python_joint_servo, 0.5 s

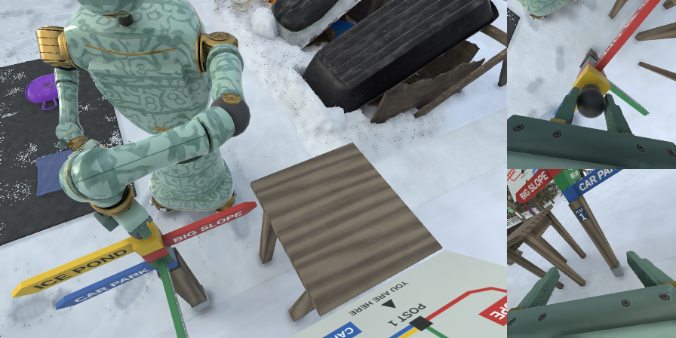R joints -38 32 4 122 -73 35 -95, 310 -215 695, 66 68 -31, 62 -73 -28, 110. L joints 114 16 -82 63 -134 130 144, 625 113 988, 0 0 -100, 60 80 0, 40. Torso joints 201. Base. Camera 849 369 1565, -56 -2 -83, -5 100 1
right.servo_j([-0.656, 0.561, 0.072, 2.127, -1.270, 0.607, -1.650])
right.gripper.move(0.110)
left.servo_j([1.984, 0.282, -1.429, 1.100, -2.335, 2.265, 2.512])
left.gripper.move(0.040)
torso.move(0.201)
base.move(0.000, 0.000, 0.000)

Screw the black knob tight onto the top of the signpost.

left.servo_j([1.974, 0.285, -1.426, 1.112, -2.338, 2.259, 2.523])
left.gripper.move(0.030)
